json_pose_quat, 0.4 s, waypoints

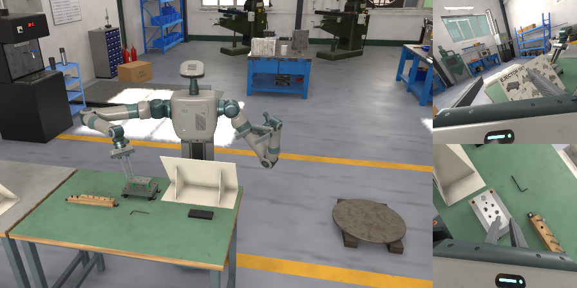R 491 -349 979, 32 26 -91, 63 -78 0, 26. L 441 317 1184, 71 -70 -7, -71 -70 -13, 128. Base. Camera 2177 189 2002, -90 -2 -44, -2 100 -1
{"right": {"position": [0.491, -0.349, 0.979], "rotation": [0.071, -0.921, -0.328, -0.199], "gripper": 0.026}, "left": {"position": [0.441, 0.317, 1.184], "rotation": [0.219, 0.657, -0.322, 0.645], "gripper": 0.128}, "base": [0.000, 0.000, 0.000]}

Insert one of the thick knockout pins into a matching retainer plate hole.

{"right": {"position": [0.550, -0.397, 0.970], "rotation": [0.013, -0.975, -0.068, -0.211]}}
